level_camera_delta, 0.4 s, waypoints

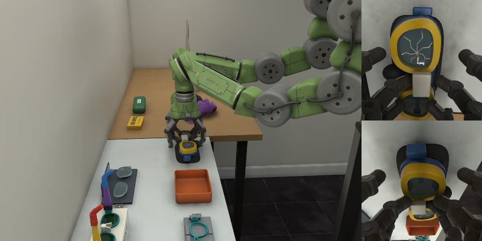R 7 510 1058, 3 91 -42, 100 0 7, 82, tips 18 -49 147, 18 49 147, -18 22 147, -18 -21 147. L 6 514 989, 0 100 0, -100 0 -7, 83, tips 18 50 146, 18 -49 147, -18 -18 147, -18 25 147. Base. Camera 568, -1 40 91, 100 2 0

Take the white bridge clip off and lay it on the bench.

R502508500500500500501t500500500i500500500m500496500r500499500 L500502500500500500499t500500500i500500500m500500500r500500500 B500500500
